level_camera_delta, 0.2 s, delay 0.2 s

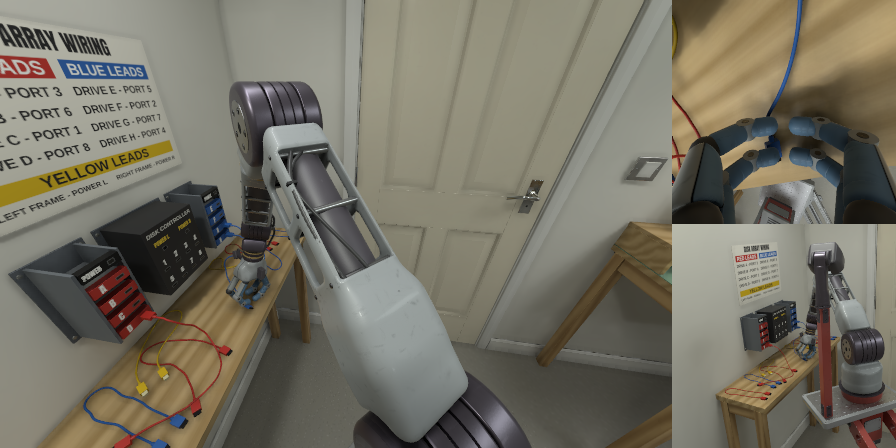R -276 582 518, -22 95 -20, 56 29 77, 10, tips 19 -13 130, 18 13 130, -18 13 130, -18 -13 130. Base. Camera 1414, 0 51 86, 100 0 0

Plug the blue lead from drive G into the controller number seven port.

R496500496500503500501t500500500i500500500m500500500r500500500 B500500500
